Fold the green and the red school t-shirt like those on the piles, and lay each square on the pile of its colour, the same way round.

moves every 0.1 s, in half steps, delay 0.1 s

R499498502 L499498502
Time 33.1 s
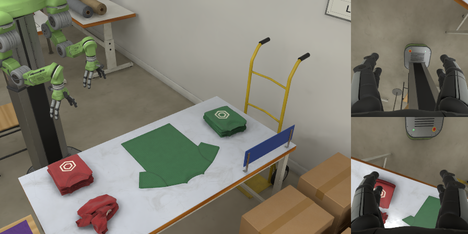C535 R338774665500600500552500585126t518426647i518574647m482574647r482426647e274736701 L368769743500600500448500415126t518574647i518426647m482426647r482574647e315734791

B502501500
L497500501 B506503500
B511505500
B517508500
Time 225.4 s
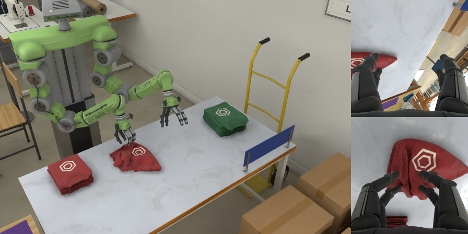C535 R425809639513599489584483449037t519474646i518526646m482526646r482474647e346778644 L494778634516586451572456446121t519569647i518431647m482431647r482568647e423762692

R461452471495468504500t500507498i500489497m500489497r500511497 L488516478510520499500t500490500i500512500m500512500r500489500
R459456467492464505500t500501500i500498500m500499500r500501500 L487518475510522499500t500493500i500512500m500512500r500489500
R461468468492464505500t500506499i500492499m500492499r500509498 L489518476510524499500t500494500i500512500m500512500r500489500
R462478469494464506500t500498501i500503502m500503502r500497501 L489520476510524499500t500495500i500512500m500512500r500489500
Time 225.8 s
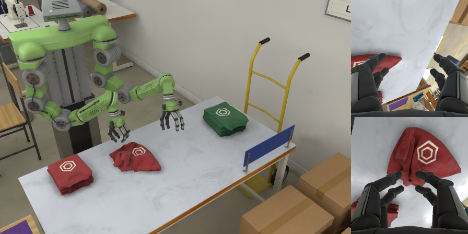C535 R417801633514598488595483472028t519477646i518521645m482521645r482479646e340775643 L492782630509589456562460432095t519558647i518447647m482447647r482554647e425761689

R465484469496464507500i500503501r500497501 L489520476510522499500t500494500i500512500m500512500r500489500
R467488470497464508500m500504501 L488520478510522499500t500493499i500512500m500512500r500489500
R467490470497464508500 L486520477510522499500t500492499i500512500m500512500r500489500
R467490470499464506500 L487520475510522499500t500491500i500512500m500512500r500488500
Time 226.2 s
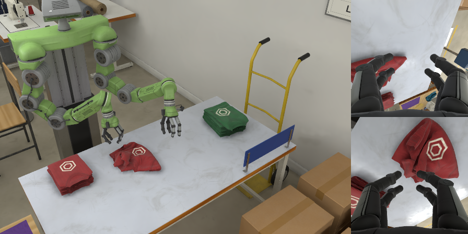C535 R411798626512599489599488498032t519476646i518524646m482524647r482476646e335771642 L490787625503592462549465420072t519549646i518461647m482461647r482541647e428759686

R469490471499464506500 L487520475512522500500t500490500i500512500m500512500r500488500
R471492470497464505500 L489518476512522500500t500490500i500512500m500512500r500488500
R471492470497464505500 L489518476510522499500t500489500i500505500m500505500r500494500
R473494471497464505500 L487520475510522499500t500488500i500505500m500505500r500494500
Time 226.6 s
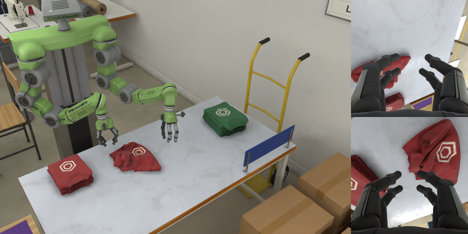C535 R405796620511599491596492525032t519476646i518524646m482524647r482476647e331768642 L488792619497595469535473411047t519537647i518474647m482474647r482528647e430757681

R475494472497464508500 L486520477510522499500t500488500r500496500
R476496471497464508500 L488520478510522499500t500497499i500507498m500507498r500492498
R478496472497464505500 L489518476510522499500t500488496i500521493m500521493r500478493
R482498479498470503500 L491516480508518498500t500499500i500501500m500501500r500499500
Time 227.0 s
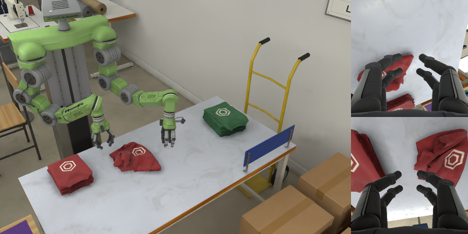C535 R400795613509599492587497550032t519476646i518524646m482524647r482476647e328765641 L486796615492597478520480404028t519526645i518482645m482482645r482519645e433755676

R488498485498480503500 L491510487506514499500t500490498i500509497m500509497r500491497
R493500493499490502500 L493504496t500502502i500489503m500489503r500511503
hold
L499498502
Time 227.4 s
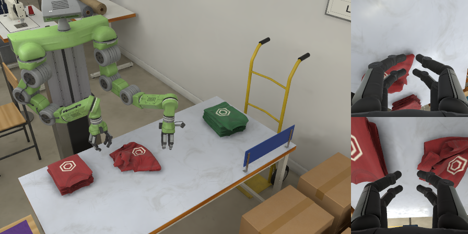C535 R398795611508599493581498558032t519476646i518524646m482524647r482476647e327764641 L485798613491598481514482403026t519522646i518480645m482480645r482520646e433754674

Re493470503
Li500498501m500498501
Re493470503
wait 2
L483508497503504499500t500498499i500503499m500503499r500498499
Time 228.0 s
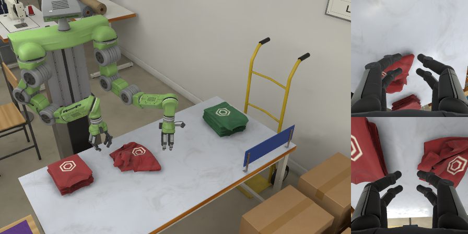C535 R399795611508599492581498558032t519476646i518524646m482524647r482476647e328764641 L485798613491598481514482403032t519524646i518476647m482476647r482524646e433754674

L466522490505506496500t500493498i500511497m500511497r500490497
L450538483509510494500t500498500i500504499m500504499r500497500
L440548479511512493500t500493498i500510497m500510497r500490497
L436554479511514493500t500503502i500495502m500496502r500504502
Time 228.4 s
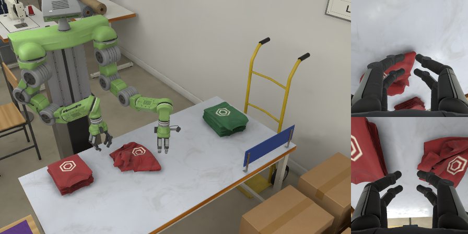C535 R398795611508599492581498558032t519476646i518524646m482524647r482476647e328764641 L476805610494599487507488401020t519519645i518483645m482483645r482518645e428757673

L436560479513514491500t500503501i500495502m500495502
L441562477511514493500
L447564479511512493500
L460554485509510494500
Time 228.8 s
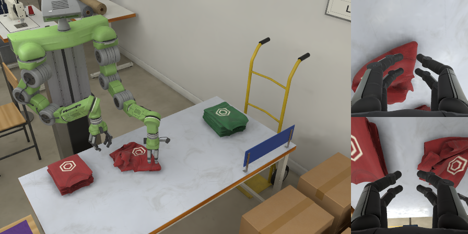C535 R398795611508599492581498558032t519476646i518524646m482524647r482476647e328764641 L464819605498600497496497400028t519522646i518478647m482478647r482521647e422762671

L471540489507506497500
L484520495
hold
L499498502
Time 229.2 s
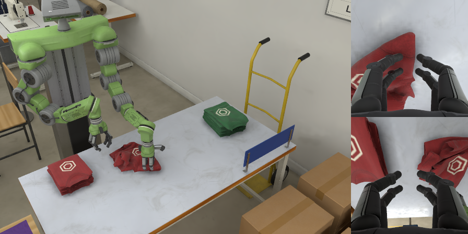C535 R398795611508599492581498558032t519476646i518524646m482524647r482476647e328764641 L460824603500600500494500400028t519522646i518478647m482478647r482522647e421763670

hold
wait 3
L500500500
hold
hold
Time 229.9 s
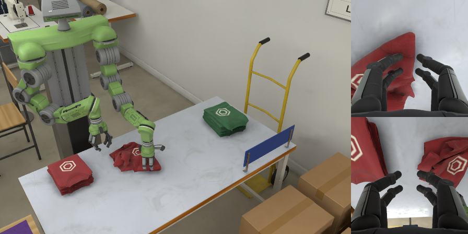C535 R398795611508599492581498558032t519476646i518524646m482524647r482476647e328764641 L460824603500600500494500400028t519522646i518478647m482478647r482522647e421763669

hold
L499502502
L498508503
L500516504501502498500
L500520504
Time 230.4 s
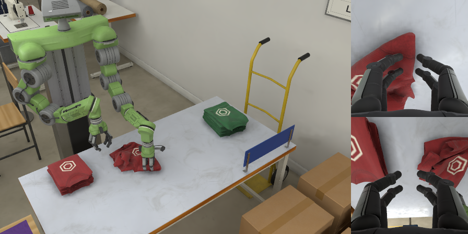C535 R398795611508599492581498558032t519476646i518524646m482524647r482476647e328764641 L460826604500600500494500400028t519522646i518478647m482478647r482522647e421764670

L498518503498502499500
L499512502498502499500
hold
L499502502
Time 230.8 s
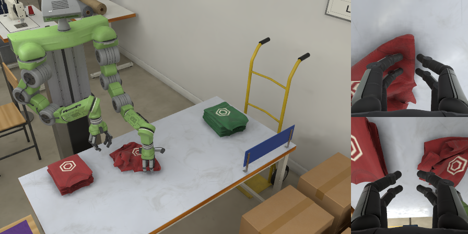C535 R398795611508599492581498558032t519476646i518524646m482524647r482476647e328764641 L460829604501600500492500400028t519522646i518478647m482478647r482522647e420765670

hold
Li500499500
hold
L499502502
L499504502
hold
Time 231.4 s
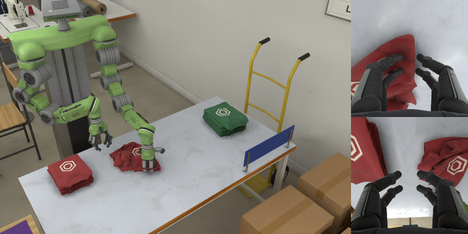C535 R398795611508599492581498558032t519476646i518524646m482524647r482476647e328764641 L460830604501600500492500400027t519522646i518479646m482478647r482522647e420765670

L499504502i500498501
Lm500499500
L499504502
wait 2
L498504503t500495500i500503501m500505500r500495500
L499504506i500504501
L500504507r500495500
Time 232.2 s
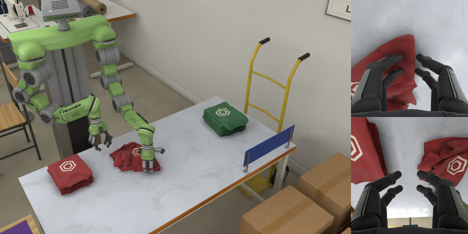C535 R398795611508599492581498558032t519476646i518524646m482524647r482476647e328764641 L460830604501600500492500400022t519519646i518480646m482481647r482519647e420765670

L500504507t500495500i500504500m500505500r500495500
L497504508i500504500m500505500r500495500
L499506509t500495500i500504500r500495500
L499506509t500495500m500505500r500495500
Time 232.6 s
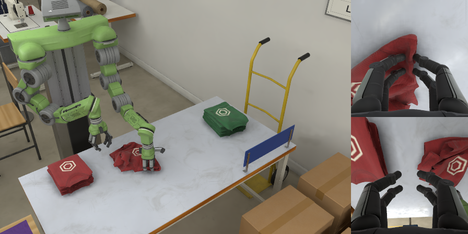C535 R398795611508599492581498558032t519476646i518524646m482524647r482476647e328764641 L460830605501600500492500400012t519514646i518486646m482486646r482513647e420766671

L499504509t500495500i500503501m500504500r500495500
Lt500495500m500504500r500495500
L499506506t500495500i500502501m500504500r500494500
L499506506t500494500i500503501m500505500r500494500
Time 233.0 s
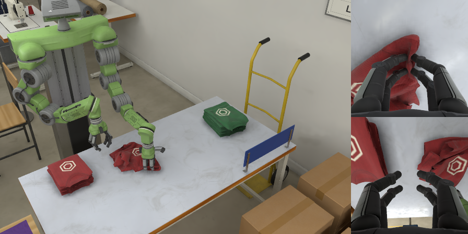C535 R398795611508599492581498558032t519476646i518524646m482524647r482476647e328764641 L460830606501600500492500400004t519509647i518489646m482490647r482509647e420766672

L499506506t500494500i500503501m500505500r500493499
Lt500493499i500504501m500506500r500492499
L500506504t500497498i500499500m500504499r500496498
Lt500485493i500516493m500519491r500479490
Lt500474484i500532481m500534478r500463476
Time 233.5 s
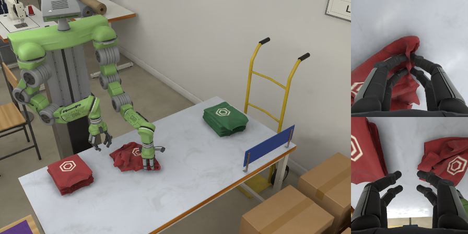C535 R398795611508599492581498558032t519476646i518524646m482524647r482476647e328764641 L461829607501600500492500400001t519507648i518489647m482491648r482508649e420766672

Lt500466476i500543468m500545465r500453462
Li500543469
Lt500467477
L498502503
R498498499500498500500 L498486503
R499496497500494500500 L498466503496500500500
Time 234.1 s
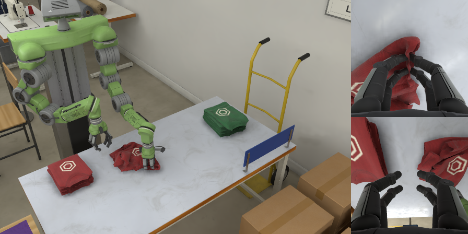C535 R398795611508599492581498558032t519476646i518524646m482524647r482476647e328764641 L460829607501600500492500400000t519505647i518490646m482491647r482507648e420766673

R500494496500492500500e498490499 L501440503492500497500e497498508
R499494494499488497500 L502418501492498495500
R499490494500484493500 L501408498488498493500
R500488493496480491500 L500410496486498492500
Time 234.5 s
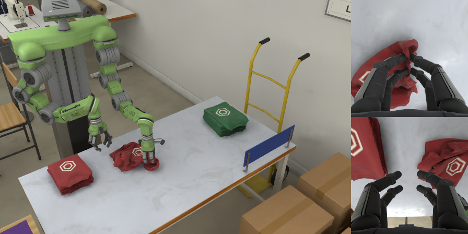C535 R399794610510599493577497564032t519476646i518524646m482524647r482476647e327763641 L461816607504600495493495400000t519505647i518490646m482491647r482507648e418765675

R501488491495478490500 L503412495487496490500m500544466
R502486489497478489500 L505412492487496490500
R505484489497480489500 L508410491485496490500
R506486490495482490500 L508412491484496492500
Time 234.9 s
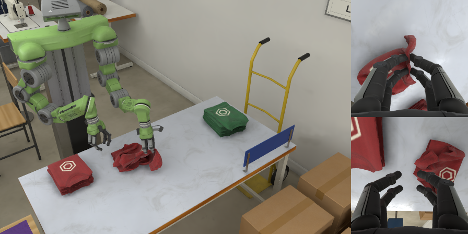C535 R400791607520598493564492576032t519476646i518524646m482524647r482476647e326764642 L462795605512598483494483402000t519505647i518490646m482491647r482508648e417760677

R509486489493482489500 L508412491483496494500
R510482487494482487500 L511414490484498492500
R511482486496482488500e500498500 L513414487484498492500
R514482485496482488500 L514414485485496493500
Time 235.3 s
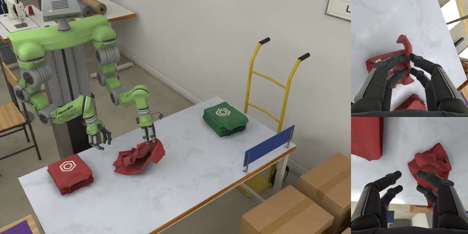C535 R402788605529595493553491585032t519476646i518524646m482524647r482476647e325765642 L465776602518594471495472404000t519505647i518490646m482491647r482508648e418756676

R515482483496482488500 L517414485484496495500
R517484485496484488500 L517414485483496494500
R517482485494484487500 L517414485484498492500
R517480485494482487500 L516414486484498492500
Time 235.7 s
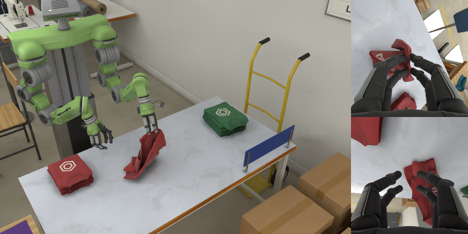C535 R407784601538592494541489591032t519476646i518524646m482524647r482476647e327765641 L469758598523589461496461408000t519505647i518490646m482492647r482508648e421750673

R517480485493482489500 L516414486481496493500
R518480486493484489500 L516416486481496493500m500544467
R518480486493486489500 L516416486482498496500
R518480486492488486500 L516414486482498496500
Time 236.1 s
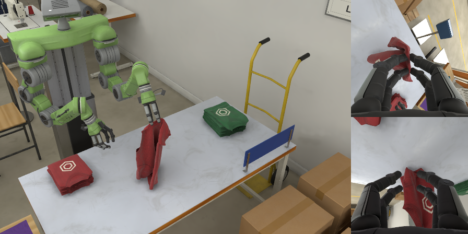C535 R410781598545589495530490595032t519476646i518524646m482524647r482476647e328766639 L472742595527583452496451413000t519505647i518490646m482492647r482508648e424746670

R520480487492488486500 L517414485479498496500r500453463
R521478485491488487500 L517414485479498496500
R523480486491486487500 L517414485479498496500
R523480486491486487500 L517416485480498494500
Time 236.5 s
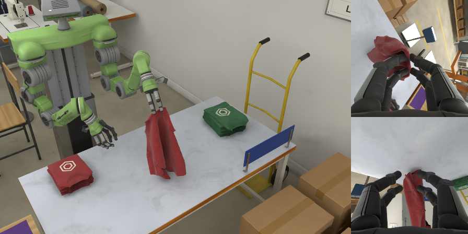C535 R416776594555583495518494598032t519476646i518524646m482524647r482476647e331767636 L477722590530574439496438422000t519505647i518490646m482492647r482508648e430738665

R526478485490488486500 L517416485480498494500
R526478485491488487500 L516418486482498496500
R521480489493490489500 L514432490483500497500
R514484492495492492500 L509450494488500497500
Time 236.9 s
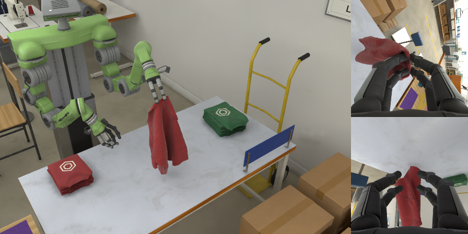C535 R422771591562578495509499600032t519476646i518524646m482524647r482476647e334767634 L481705587533564431494428431000t519505647i518490646m482492646r482508648e435731661

R507492497496496495500 L504474498492498497500
hold
hold
L496498502
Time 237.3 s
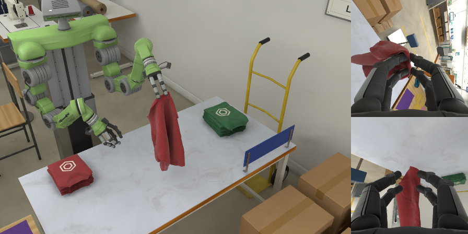C535 R423771590564577495507500600032t519476646i518524646m482524647r482476647e334767633 L482702586534562429494426433000t519505647i518490646m482492646r482508648e436730660

hold
hold
hold
hold
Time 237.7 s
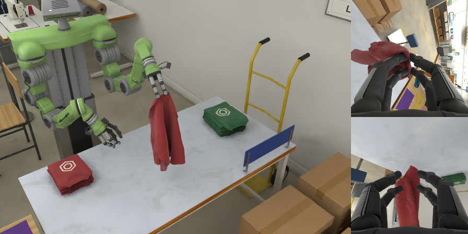C535 R423771590564577495508500600032t519476646i518524646m482524647r482476647e334767634 L482702586534562429494426433000t519505647i518490646m482492646r482508648e436730660

hold
hold
hold
hold
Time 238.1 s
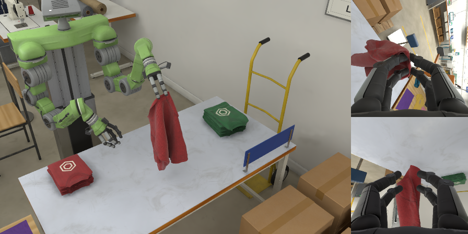C535 R423771590564577495508500600032t519476646i518524646m482524647r482476647e334767634 L482702586534562429494426433000t519505647i518490646m482492646r482508648e436730660

hold
hold
hold
hold
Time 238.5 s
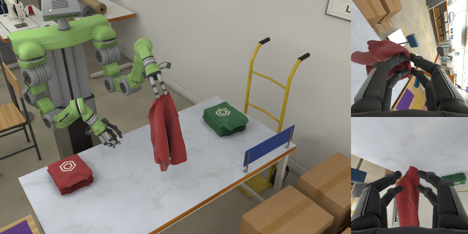C535 R423771590564577495508500600032t519476646i518524646m482524647r482476647e334767634 L482702586534562429494426433000t519505647i518490646m482492646r482508648e436730660

hold
hold
hold
hold
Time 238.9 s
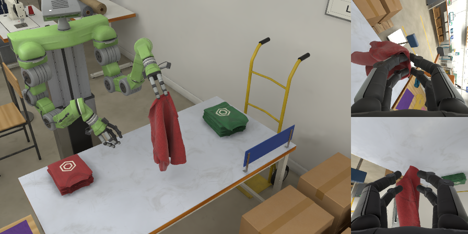C535 R423771590564577495508500600032t519476646i518524646m482524647r482476647e334767634 L482702586534562429494426433000t519505647i518490646m482492646r482508648e436730660

hold
hold
hold
hold
